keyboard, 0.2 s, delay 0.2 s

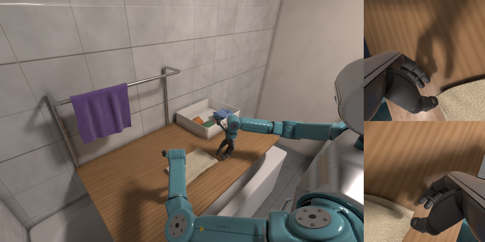R 217 712 800, -59 77 -25, 71 64 30, 30, tips 15 24 124, 22 69 125, 4 69 125. L -17 712 589, 31 77 56, 37 -64 67, 30, tips 15 -25 124, 21 -69 125, 4 -69 126. Base. Camera 762, -1 51 86, 100 1 0

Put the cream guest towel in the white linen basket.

R> d8 r12 w1 i2 q4 l4 L> a2 r12 s7 k3 e4 j3
